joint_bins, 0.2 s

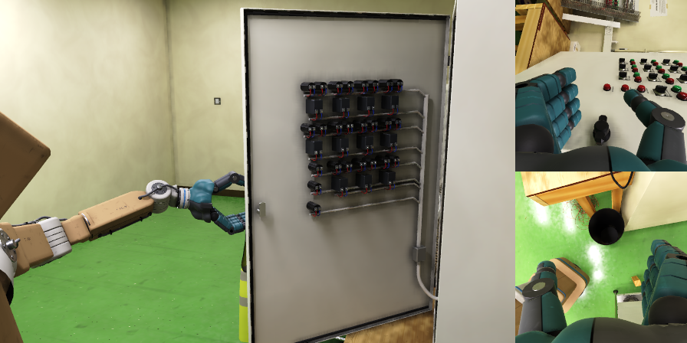R joints 43 27 79 -135 104 -109, 656 -254 986, 21 31 -93, 57 -81 -14, 156, tips 0 -96 181, 43 93 184, 14 93 184, -14 93 184, -43 93 184. L joints 21 71 65 -60 32 -53, 703 655 1203, 98 -15 -16, 16 -2 99, 80, tips 0 54 181, 43 -51 183, 14 -51 183, -14 -51 183, -43 -51 183. Torso joints 555. Camera 155 -636 1600, 40 89 -21, 91 -42 -2

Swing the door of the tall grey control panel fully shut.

128 128 128 128 128 128 255 128 128 128 128 128 128 128 128 128 128 128 128 128 128 128 129 128 127 128 129 128 130 128 128 127 128 128 128 128 128 128 128 128 128 128 128 128 128
